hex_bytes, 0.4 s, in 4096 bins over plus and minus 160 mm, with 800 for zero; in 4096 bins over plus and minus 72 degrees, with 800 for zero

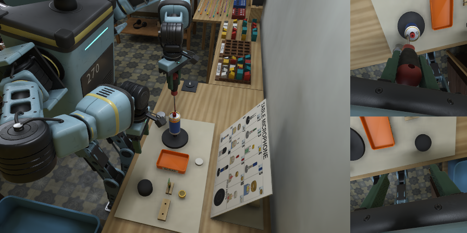R -126 638 514, 0 100 -1, -22 -1 -98, 74. L -13 559 736, 1 100 -1, -65 0 -76, 31. Base. Camera 889, -1 71 70, 100 2 0

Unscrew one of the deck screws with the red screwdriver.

8008008008008008005327EA7FA80680180DD4CFFF800800800
